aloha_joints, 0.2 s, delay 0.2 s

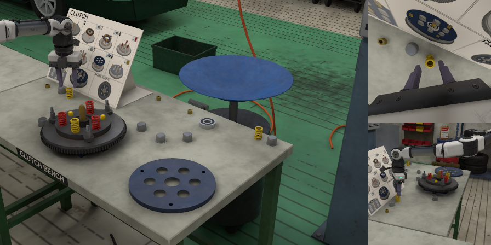R joints -81 81 96 63 -85 -80 -33, 656 486 59, 0 0 -100, 77 -63 0, 44. Torso joints 665. Base. Camera 35 -1144 820, 51 72 -48, 82 -57 1
[-1.419, 1.418, 1.684, 1.095, -1.490, -1.401, -0.577, 0.40, 0.665, 0.000, 0.000, 0.000]

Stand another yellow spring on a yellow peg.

[-1.395, 1.370, 1.692, 1.045, -1.460, -1.366, -0.559, 0.40, 0.665, 0.000, 0.000, 0.000]
